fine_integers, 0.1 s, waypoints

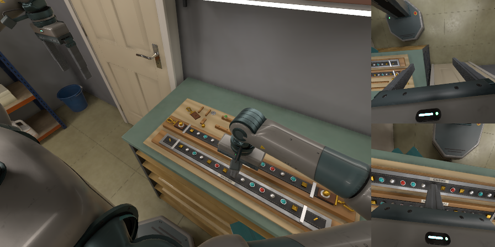R 436 -242 58, 0 0 -100, 7 100 0, 0. L 403 398 332, 0 0 -100, 0 100 0, 128. Base. Camera 118 -285 666, 54 39 -74, 51 -86 -8
43595,-24209,5801,-1052,-31356,-69,0,40281,39827,33243,-24,-31372,57,12800,0,0,0

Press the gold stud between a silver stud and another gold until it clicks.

43328,-27419,5967,-980,-31415,-41,5,40159,39728,33373,-25,-31395,41,12800,-5,-22,-4
